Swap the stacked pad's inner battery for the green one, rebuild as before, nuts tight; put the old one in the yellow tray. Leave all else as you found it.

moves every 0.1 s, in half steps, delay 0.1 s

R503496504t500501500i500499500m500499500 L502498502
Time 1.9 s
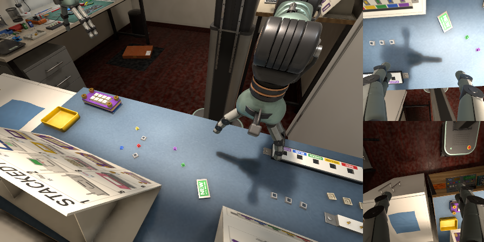C548 R393572440500600500589500454126t500425646i512574647m488574647e411474507 L536591316500600500411500546126t500575645i512426647m488426647e572540386

R507498503500506500500t500509500i500491500m500491500e511542518 L505498503498500500500
R513502496500514500500t500512500i500488500m500488500e528592532 L509498506494500503500
R519506491500518500500t500511500i500489500m500489500 L514498510494500503500
R519506493500520502500t500508499i500490499m500490499 L516496511492500503500
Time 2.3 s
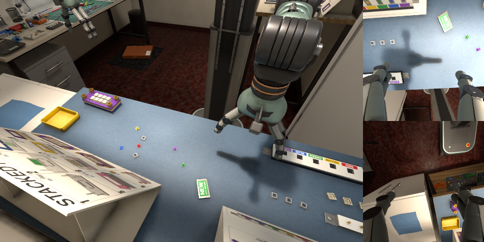C548 R395573439501600500585499448112t500435646i512564647m488564647e413483510 L537591317499600498411500546126t500575645i512426647m488426647e573541388

R524510488500528502500t500507500i500489500m500489500 L521496517491500506500
R529514481500536500500t500506500i500489500m500489500 L529496523487500506500
R531514478500538500500t500506500i500488500m500488500 L536494532487500506500
R531516480500540500500t500507500i500489500m500489500 L540494542487500506500
